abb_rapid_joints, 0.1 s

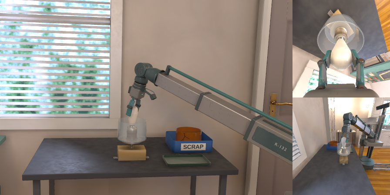R joints 45 110 221 221 3 -95 -6, 701 -633 239, 21 -15 -97, 61 79 1, 55. Torso joints 447. Base. Camera 874 1011 561, -14 -98 -15, -99 14 3
MoveAbsJ [44.9,109.5,221.0,221.0,2.6,-94.7,-6.3], vmax, fine, tool0;
g_MoveTo 54.6;
Set_torso [447.1];
Set_base [0.0,0.0,0.0];

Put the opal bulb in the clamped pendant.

MoveAbsJ [43.9,109.2,237.2,237.3,-2.1,-102.6,27.6], vmax, fine, tool0;
g_MoveTo 45.8;
Set_base [0.0,0.2,0.0];
